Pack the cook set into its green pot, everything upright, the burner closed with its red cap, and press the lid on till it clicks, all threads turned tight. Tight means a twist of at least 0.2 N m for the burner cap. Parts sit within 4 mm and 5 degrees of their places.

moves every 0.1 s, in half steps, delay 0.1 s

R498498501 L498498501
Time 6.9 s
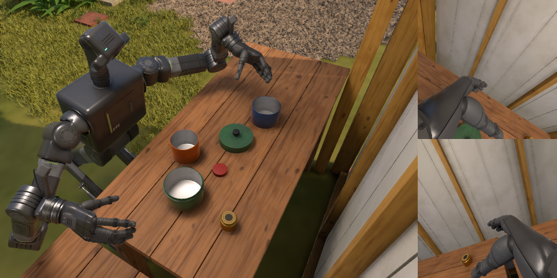C547 R438666343578546542556478420096t515488623i521606624m504606625r487607622l472604602e348718354 L532655469503551414401487489096t515512623i521394624m504394625r487393622l472396602e499691554

R497492503e489490500 L497492503
R497478503e473468501 L495478504e498488494
R495462504499500498500e463446504 L495462504499500498500e495474491
R494450502e462432505 L495450504e493462492
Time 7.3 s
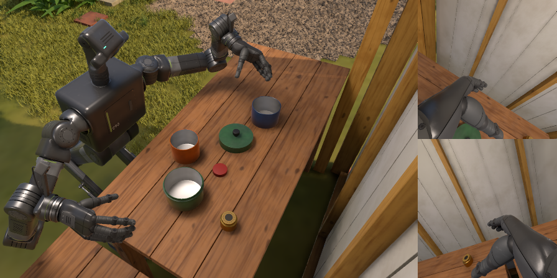C547 R438663343578546542556478420096t515488623i521606624m504606625r487607622l472604602e346715354 L532652469503551414401487489096t515512623i521394624m504394625r487393622l472396602e499690554

R497442503e465424502 L497442503e496454489
R499446503e473428501 L498446501e495456487
R500452500e478436504 L500452500e495458491
R500458500e480442505 L502458499e492460494
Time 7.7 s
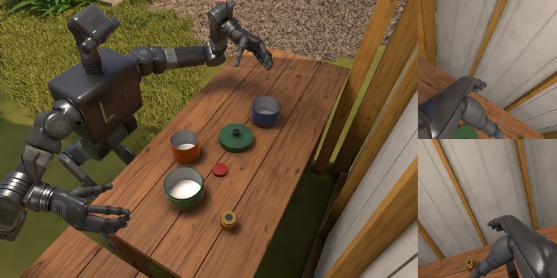C547 R437652343579545542556478420096t515488623i521606624m504606625r487607622l472604602e339700354 L531641469503551414401488489096t515512623i521394624m504394625r487393622l472396602e498681551

R500458500e482442504 L503458501e492462496
R500458500e482442504 L500458500e494462494
R500458500e484444503 L500460500e494464494
R502462499e484444503 L500462500e494464494
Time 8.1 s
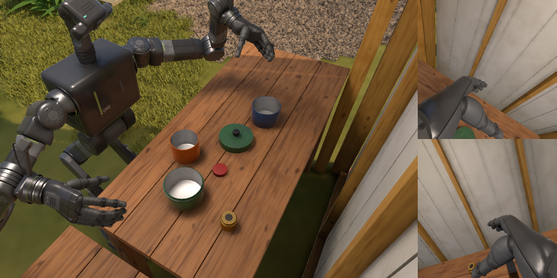C547 R437643343579545542556478420096t515488623i521606624m504606625r487607622l472604602e335687355 L532632469503551414401488489096t515512623i521394624m504394625r487393622l472396602e496672550

R502464499e482444504 L502466499e494468494
R503474501e481452507 L502474499e492474496
R503488501501500502500e485468505 L503488501e496490495
Re492486501
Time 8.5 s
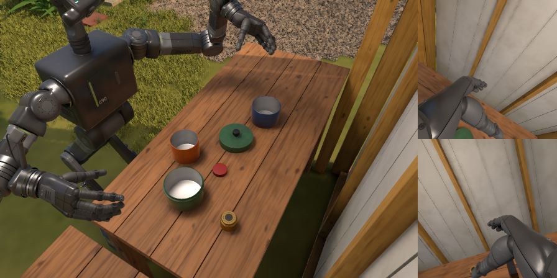C547 R437637343578545542556478420096t515488623i521606624m504606625r487607622l472604602e331676356 L532626469503551414401487489096t515512623i521394624m504394625r487393622l472396602e495666549

R500500500 L500502500501500502500
L500496500
hold
hold
